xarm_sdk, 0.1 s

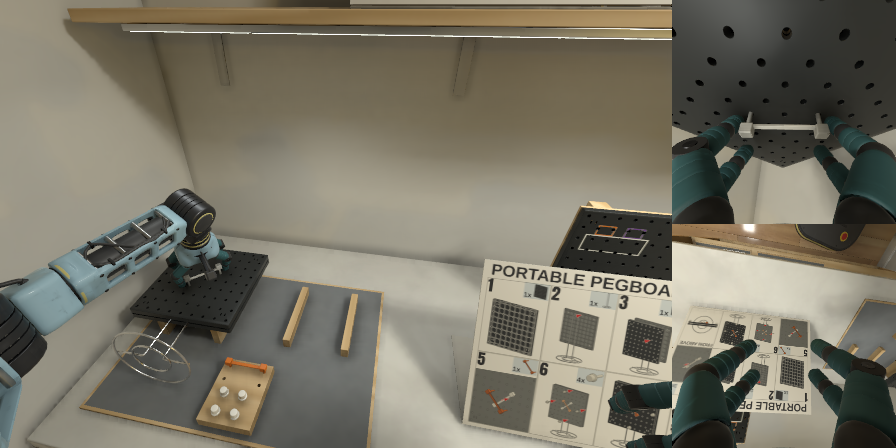R 382 -213 1155, 32 11 -94, -32 95 0, 55, tips 19 -36 131, 19 35 131, -19 36 131, -19 -36 131. L 545 530 976, 23 34 -91, -83 56 0, 82, tips 18 50 130, 19 -49 131, -19 -43 131, -19 42 131. Base. Head 21 34. Camera 135 32 1487, 77 30 -57, 36 -93 0
right.set_servo_cartesian([381.8, -212.9, 1155.0, -179.9, 19.8, -161.3])
right.set_gripper_position(421)
right.move_thumb(18.6, -36.0, 131.1)
right.move_index(18.6, 35.4, 131.1)
right.move_middle(-18.6, 35.6, 130.8)
right.move_ring(-18.6, -35.5, 130.6)
left.set_servo_cartesian([545.2, 529.6, 975.9, 179.8, 24.4, -124.0])
left.set_gripper_position(627)
left.move_thumb(18.2, 49.5, 130.4)
left.move_index(18.6, -49.1, 130.6)
left.move_middle(-18.6, -42.6, 131.0)
left.move_ring(-18.6, 42.0, 131.1)
base.move(0.0, 0.0, 0.0)
head.move(21.2, 34.3)

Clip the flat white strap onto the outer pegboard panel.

right.set_servo_cartesian([382.4, -212.8, 1154.8, -180.0, 19.8, -161.3])
right.set_gripper_position(423)
right.move_thumb(18.6, -36.2, 131.1)
right.move_index(18.6, 35.7, 131.1)
right.move_middle(-18.6, 35.4, 130.7)
right.move_ring(-18.6, -35.2, 130.7)
left.set_servo_cartesian([545.5, 529.8, 974.6, 179.6, 24.4, -124.1])
left.set_gripper_position(761)
left.move_thumb(18.2, 58.2, 130.4)
left.move_index(18.6, -59.2, 130.5)
left.move_middle(-18.6, -53.7, 131.0)
left.move_ring(-18.6, 54.0, 131.2)
base.move(0.0, 0.1, 0.0)
head.move(21.1, 34.4)
